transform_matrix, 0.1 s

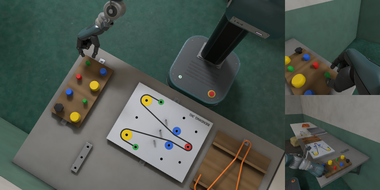R 410 -478 77, 63 27 -73, 40 -92 0, 15, tips 15 26 124, 15 67 125, 6 44 74, -10 40 66, -21 39 60. Base. Camera 622 -97 1184, -16 -9 -98, -50 87 0
matrix: 0.669 0.395 0.629 0.410 0.291 -0.919 0.267 -0.478 0.684 0.004 -0.730 0.077; gripper: 0.015; thumb: 0.015 0.026 0.124; index: 0.015 0.067 0.125; middle: 0.006 0.044 0.074; ring: -0.010 0.040 0.066; little: -0.021 0.039 0.060
base: 0.000 0.000 0.000

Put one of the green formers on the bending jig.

matrix: 0.670 0.394 0.629 0.422 0.291 -0.919 0.265 -0.477 0.683 0.006 -0.730 0.055; thumb: 0.015 0.025 0.124; index: 0.015 0.068 0.125; little: -0.020 0.039 0.060
